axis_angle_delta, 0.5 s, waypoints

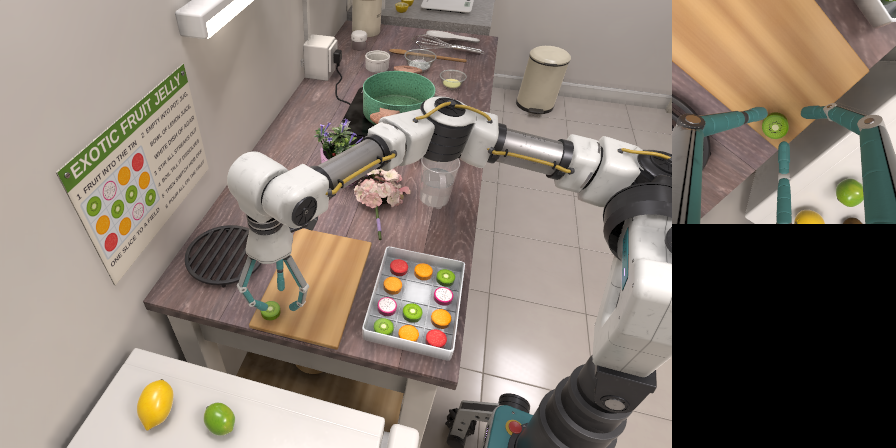R 640 168 61, -2 0 -100, -39 92 0, 48, tips 0 -30 200, 27 15 200, -26 15 200. Base. Camera 303 640 808, 30 -66 -69, -91 -41 0

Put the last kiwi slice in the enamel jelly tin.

position: 1.9 0.9 -1.3; rotation: 0.26 -0.94 0.23 1.1; gripper: 4.8; thumb: 0.0 0.0 0.0; index: 0.0 0.0 0.0; middle: -0.1 0.0 0.0
base: 0.0 0.0 0.0
